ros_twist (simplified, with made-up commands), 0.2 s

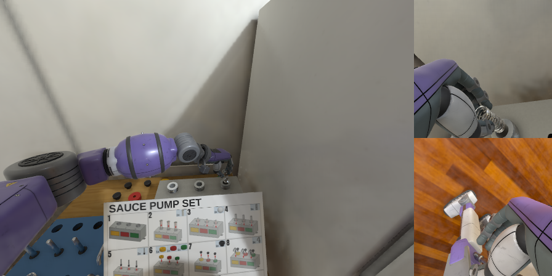R -28 -214 491, 75 43 -51, -60 12 -79, 30, tips 15 25 124, 21 69 125, 4 69 126, -12 70 122. L 610 34 981, 18 -18 -97, -70 67 -26, 13, tips 15 -33 124, 23 -61 125, 7 -61 125, -10 -43 56. Base. Camera 173 18 1354, 88 17 -45, 20 -98 0

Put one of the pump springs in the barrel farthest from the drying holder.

right_twist: {linear: {x: 0.000, y: 0.000, z: 0.000}, angular: {x: 0.00, y: 0.00, z: 0.00}}
right_gripper: {position: 0.030}
right_thumb: {thumb_x: 0.000, thumb_y: 0.000, thumb_z: 0.000}
right_index: {index_x: 0.000, index_y: 0.000, index_z: 0.000}
right_middle: {middle_x: 0.000, middle_y: 0.000, middle_z: 0.000}
right_ring: {ring_x: 0.000, ring_y: 0.000, ring_z: 0.000}
left_twist: {linear: {x: 0.000, y: 0.003, z: -0.006}, angular: {x: 0.00, y: 0.00, z: 0.00}}
left_gripper: {position: 0.000}
left_thumb: {thumb_x: 0.000, thumb_y: 0.000, thumb_z: 0.000}
left_index: {index_x: 0.000, index_y: 0.000, index_z: 0.000}
left_middle: {middle_x: 0.000, middle_y: 0.000, middle_z: 0.000}
left_ring: {ring_x: 0.000, ring_y: 0.000, ring_z: 0.000}
cmd_vel: {linear: {x: 0.000, y: 0.000}, angular: {z: 0.00}}
